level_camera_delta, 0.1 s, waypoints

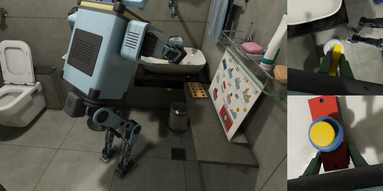R 265 611 1414, 11 96 24, 91 0 -42, 64. L -196 327 1403, 22 96 -15, -54 -1 -84, 21. Base. Camera 603, 0 57 82, 100 -1 0

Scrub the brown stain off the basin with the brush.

R532508470499502500490 L501500500499500500479 B500500500
